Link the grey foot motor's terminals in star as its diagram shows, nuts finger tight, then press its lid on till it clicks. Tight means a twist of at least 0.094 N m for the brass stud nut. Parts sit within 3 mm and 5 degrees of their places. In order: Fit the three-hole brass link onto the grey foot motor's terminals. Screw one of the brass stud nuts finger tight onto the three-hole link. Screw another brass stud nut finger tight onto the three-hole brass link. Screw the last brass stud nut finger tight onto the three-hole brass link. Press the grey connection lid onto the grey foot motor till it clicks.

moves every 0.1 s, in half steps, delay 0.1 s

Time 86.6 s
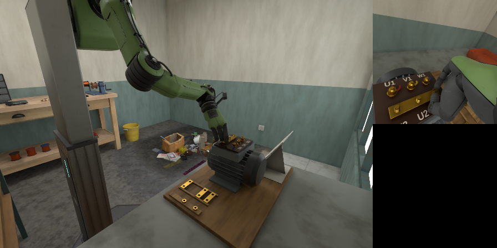C518 R533572401533594487489490401003t517534606i518558608m507545563r490543555e466508390

R502498504498534492500
R501498502499522494500t501502499i501497499
R501498502498512496500t500499500i500500501
R499498503501496502500t500498500i500502500
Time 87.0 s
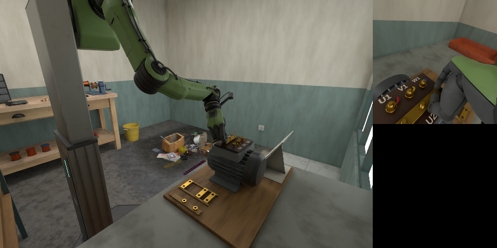C518 R534572400534592480469491406003t517534606i518558608m507545563r490543555e468509395

R498500501501474506500t500497500i500503499
R498500496502446513500t500496500i500504499
R500498496497418521500t500498500
R502496495492400529500i499503500m500500502r500499502
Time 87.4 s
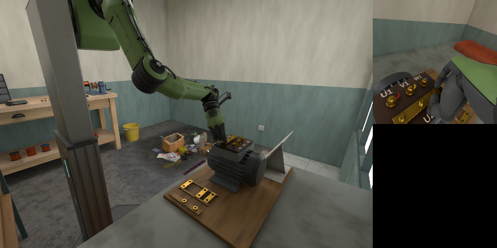C518 R534571401532594488493490401009t517530606i518562608m507545563r490543555e465506386

R501498497485392532500i499501500m500499506r500499505
R502498499479388533500r500497506
R503498501474388533500m500500506r500498506
R503500501471390531500t501505500i501495500m500500506r500499506
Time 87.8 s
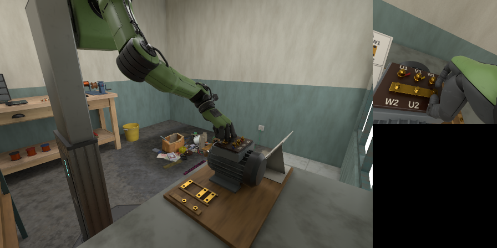C518 R533571400517598496558486419009t517530606i518564608m507544568r490541560e463496374

R501502502471396526500
R501502502474406520500i500495500
R501502502479422515500t500497500i500495500
R502502499483440511500t500498499i500499499
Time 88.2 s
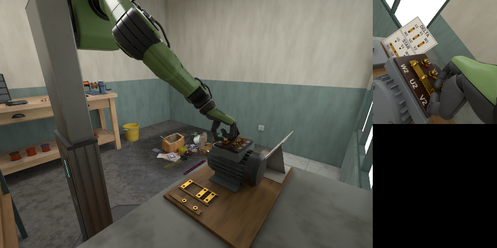C518 R533571400506598482599492490003t518534606i518559608m507544574r490540566e468480365

R500502500488458508500t500501499i501498498m500500499r500500499
R498500501493474504500t500505498i501496497m500500497r500500497
R498500501498492501500i501495498
R498500501502506499500t501504499i501494498m500500497r500500497
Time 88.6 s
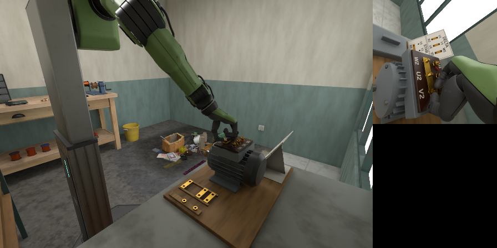C518 R534571399507597476598497517002t518534605i519559607m507544572r490540564e470476364

R498500501505518497500m500500497r500500497
R498500501509530495500m500500497
R498500501513546491500i501493497m500500497r500500497
R498502501517562489500t500504498m500500497
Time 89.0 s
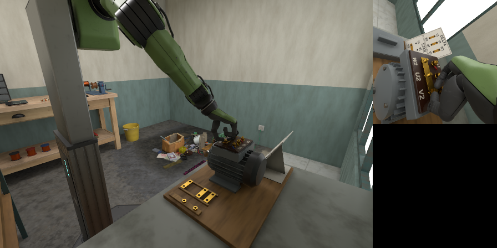C518 R534571400506598479600495503001t518535605i519559608m507544568r490540560e468479365

R498502501521574485500m500500497r500501497
R498500501524582481500m500500497
R498500501524586481500m500501498r500501498
R498500501523586479500
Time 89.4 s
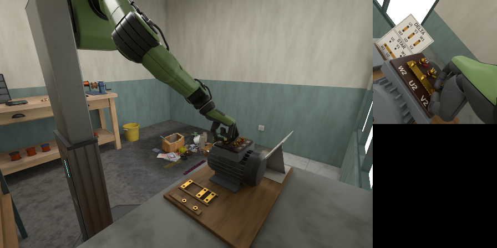C518 R533572400508599490587488452001t517535605i519558608m507544564r490541557e464490370

R499500503521586476500
R499500503520588474500m500500499r500502499
R499500503518588473500
R500500504513586473500
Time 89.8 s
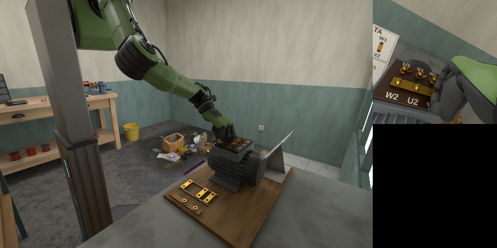C518 R533572400521598496543487411002t517535605i519558608m507545563r490543556e463500379

R502500504508584476500
R502500504504576478500
R502498504501562484500
R502498504498548487500
